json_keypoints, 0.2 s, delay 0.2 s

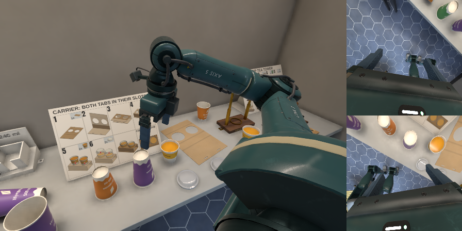R 363 -308 306, 14 6 -99, 31 -95 -1, 110. L 350 338 301, 15 -1 -99, 0 -100 1, 110. Base. Head -49 32. Camera 88 -68 579, 56 -64 -52, -75 -66 0
{"right": {"points": [346.4, -315.4, 424.6, 342.6, -246.4, 306.9, 383.5, -369.8, 305.0]}, "left": {"points": [331.7, 338.9, 419.2, 349.8, 273.2, 300.9, 349.3, 403.2, 300.1]}, "base": [0.0, 0.0, 0.000], "head": [-0.849, 0.551]}

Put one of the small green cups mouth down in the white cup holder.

{"right": {"points": [330.3, -338.5, 417.6, 345.9, -272.9, 298.9, 349.5, -402.9, 298.8]}, "left": {"points": [331.6, 339.0, 419.4, 349.8, 273.4, 301.1, 349.3, 403.4, 300.3]}}
